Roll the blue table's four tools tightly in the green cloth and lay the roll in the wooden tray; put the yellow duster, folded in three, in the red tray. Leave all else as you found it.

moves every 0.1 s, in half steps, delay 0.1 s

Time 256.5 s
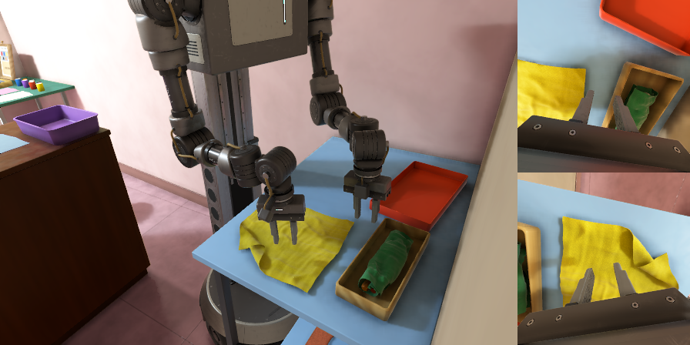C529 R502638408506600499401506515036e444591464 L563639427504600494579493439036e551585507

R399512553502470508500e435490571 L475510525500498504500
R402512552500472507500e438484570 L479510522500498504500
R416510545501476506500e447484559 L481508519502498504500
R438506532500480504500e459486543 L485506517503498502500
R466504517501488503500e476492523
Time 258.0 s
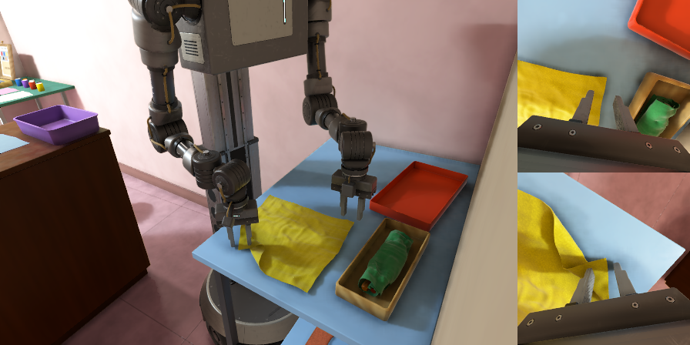C529 R477652421501600500400501493036e425587478 L557641433501600495581496441036e547587512

R508512502500500500484
R508512502
R506512501502500501491 L499500497502500501500
R510512504502500501500
R506512501502500504495
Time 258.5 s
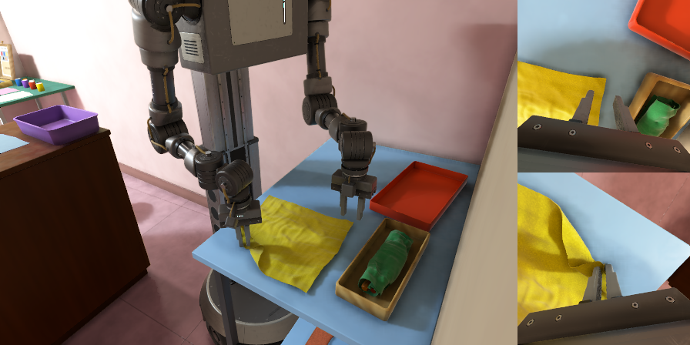C529 R480652421503600500400503493009e425587477 L557641433501600495581497441036e547587512

R506512501
R503512502
hold
hold
R502512501500500500500
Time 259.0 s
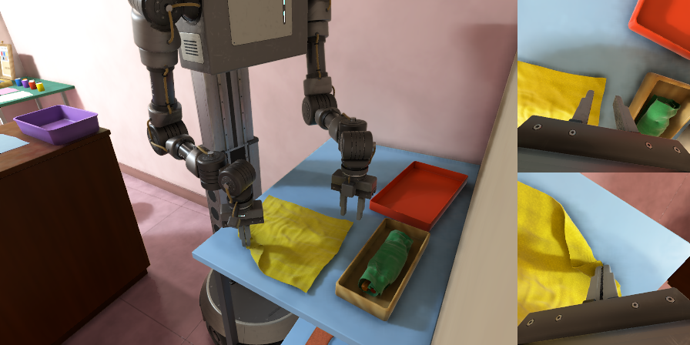C529 R481652421502600500400502493002e425587475 L557641433501600495581497441036e546587512

hold
hold
R493502500502514501500
R484490499502530501500
R473484498502538501500
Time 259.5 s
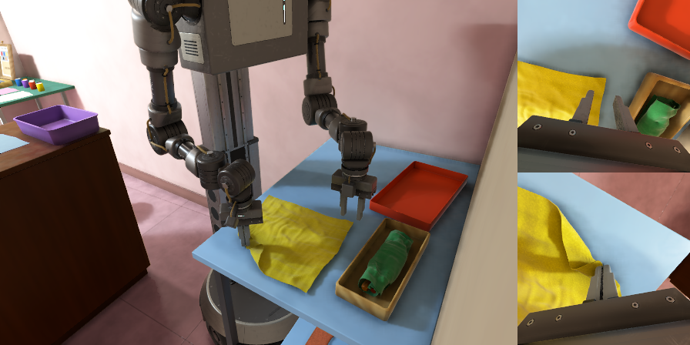C529 R480651421501600500400501500002e425587476 L557641433501600495581497441036e546587512

R466482498500540500500
R463488499499540502500
R462494498499540502500
R460502496502540501500
R462506498502540501500
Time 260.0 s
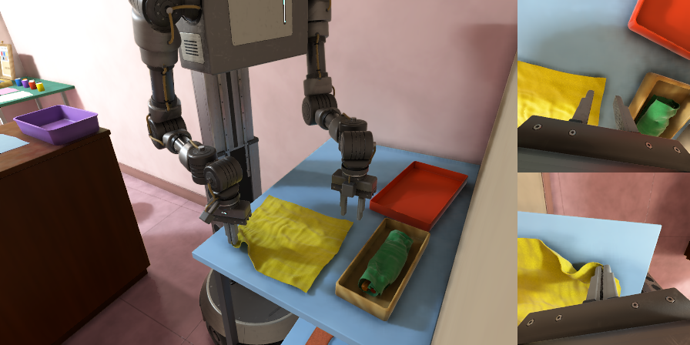C529 R471648421501600500407501536002e424585482 L557641433501600495581497441036e546587512

R468510499499538502500
R471510501499532502500
R481508500499518502500
R493502500500506500500
R498500499
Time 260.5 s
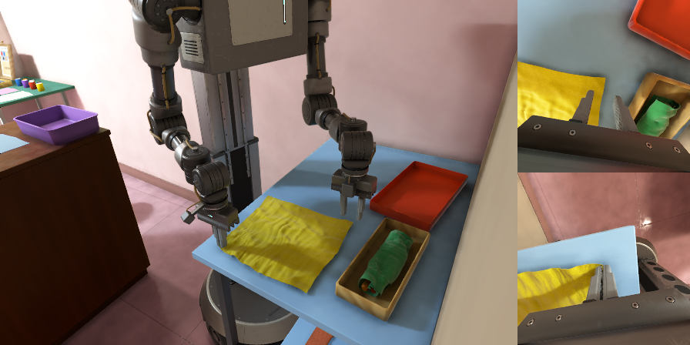C529 R463650421500600500419500559002e424584487 L557641433501600495581497441036e546587512

hold
hold
hold
R496500502500500500520
R492500505500500500526
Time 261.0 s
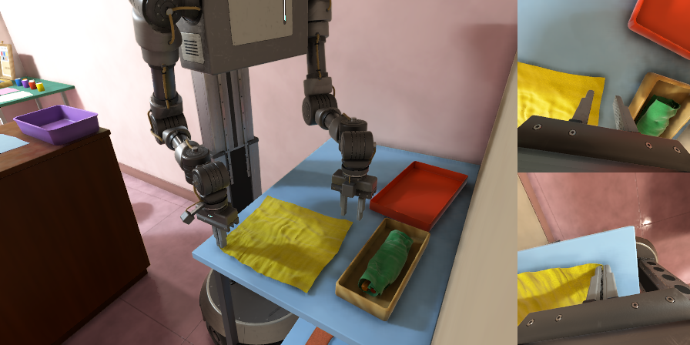C529 R464650421500600500419500559002e424584487 L557641433501600495581497441036e546587512

R490494508
R490486508
R498464503
R510446492500500500508
R543456468
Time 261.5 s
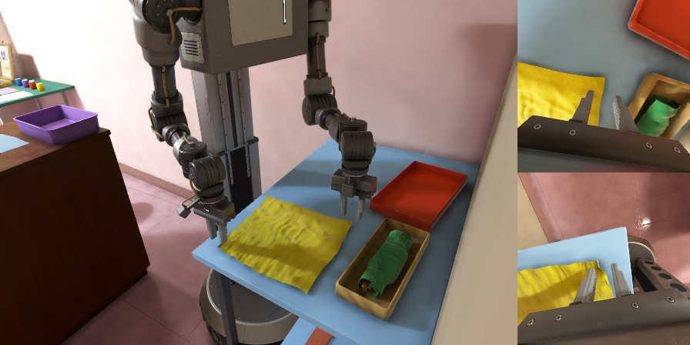C529 R462645422500600500419500559035e424583490 L557641433501600495581497441036e546587512

R576478446
R594494431
R596500428
R595502429
R595502434
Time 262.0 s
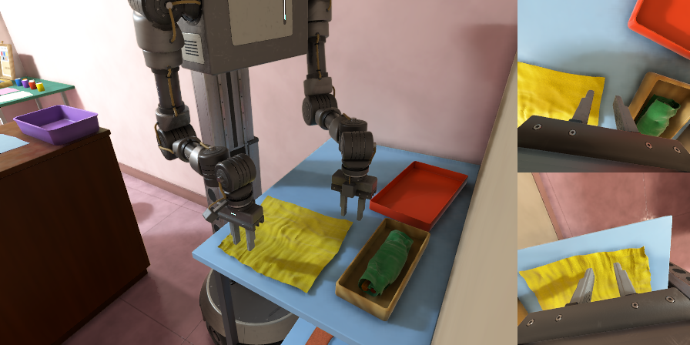C529 R483641406500600500419500559036e433589470 L557641433501600495581497441036e546587512

R596502432
R597502430500500500500
R595502429
R592502434502500501500
R576502446
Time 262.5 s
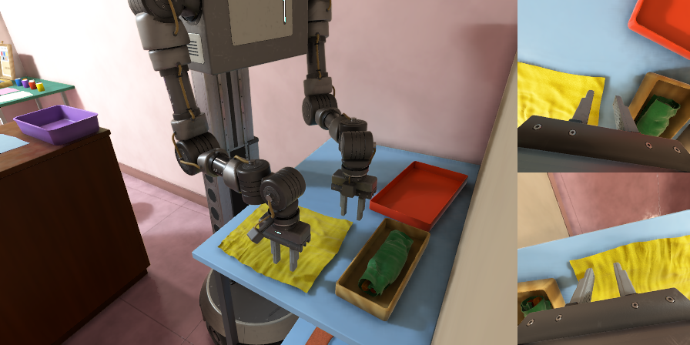C529 R511642387499600501419499559036e457588442 L557641433501600495581497441036e546587512

R557500460
R530500478
hold
R500498500
hold
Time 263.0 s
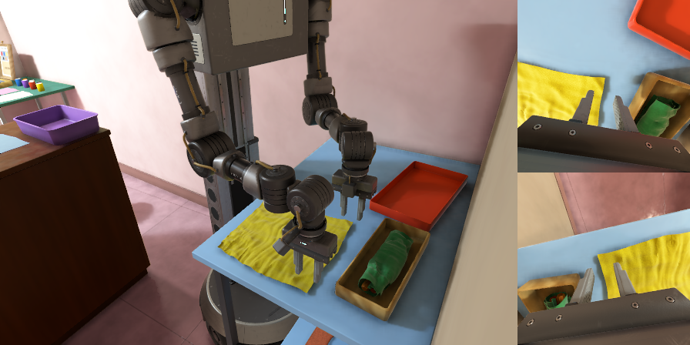C529 R518642381499600501419499559036e464586435 L557641433501600495581497441036e546587512

R500502500 L500504500
R502516501 L497518501
R502532501500498500500 L493532503502498501500
R501540503 L492540505508498502500
R502540501 L495540504511498502500
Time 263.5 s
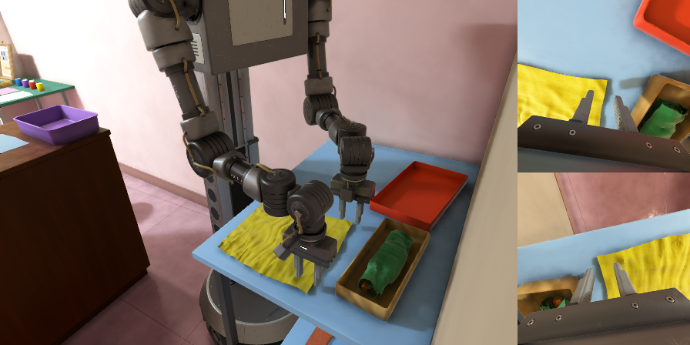C529 R519646381499600501419499558036e464586435 L556646433500600496581498442036e547587512

R502536501 L497538501
R500528500500500500491 L499530502502500501491
R496516502 L498516503
R491512506500500500482 L493512507500500500482
R489512507 L493512507
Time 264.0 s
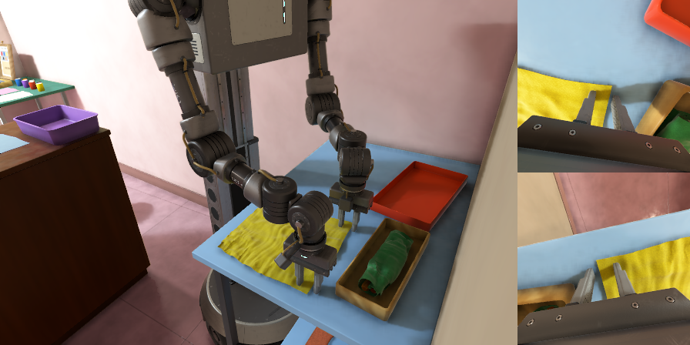C529 R518652382499600501419498558020e463585434 L555652434499600501582501442018e548586509

R492512505500500500490 L494512506500500500491
R490512505 L493512507
R490512505500500500495 L493512507500500500495
R489512507503500499495 L493512507
L496512507
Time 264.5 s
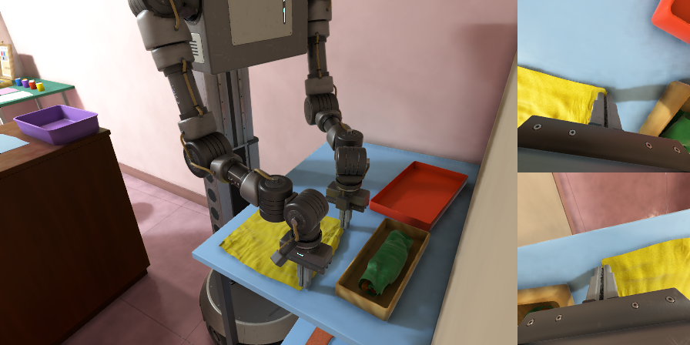C529 R517652383499600500419499558002e461586436 L553652435499600500582501442002e548587511

R493512503502500501500
hold
L499512506502500501490
hold
hold
R489496507 L493496507
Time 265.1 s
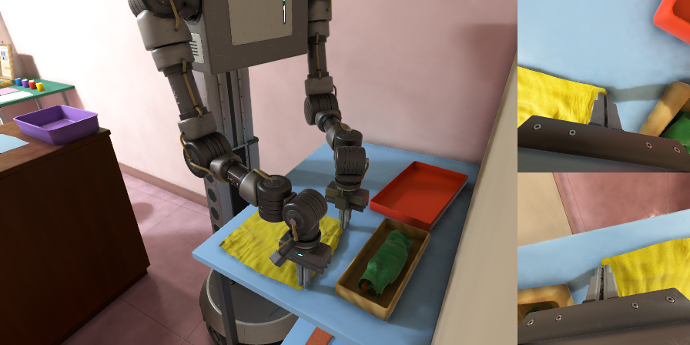C529 R517652383499600500419499558002e461586436 L553652435499600500582500442002e548587511

R481476512 L485478512
R474454515498500499500 L473454517494500499500
R464442525495500497500 L462440524488500497500
R450444535495500497500 L450444535488500497500
R438454544496500495500e443514559 L441456543492500498500
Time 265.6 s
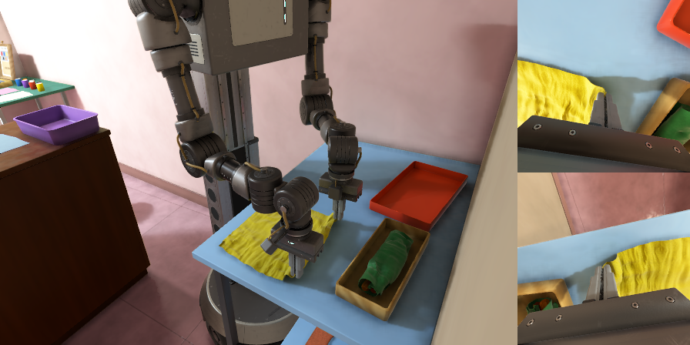C529 R511644387500600499419501558002e456589442 L548644438500600496582498442002e543589518

R433476548498500496500e437510564 L433476548496500500500
R429494550498500499500e436506566 L430492549
R429512550 L432512550503500502500
R432528550502500504500 L435530549508500502500
R444542541506500506500 L444542541511500502500
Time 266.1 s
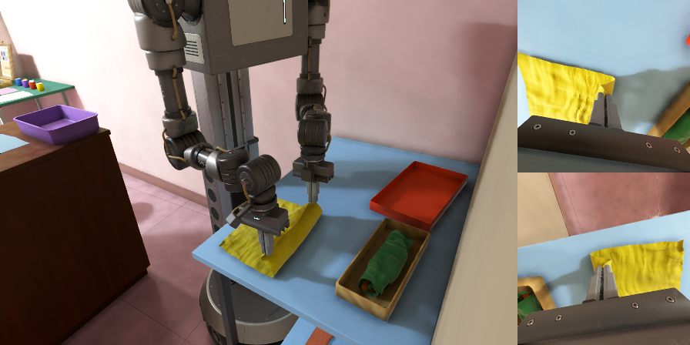C529 R494639399503600497419504558002e441591459 L530639451501600492582495442002e540591531

R459550529507500504500 L458548530512500500500
R471546520 L472546518
R481536512502500501513 L484536511504500500513
R490520505 L491520506
hold
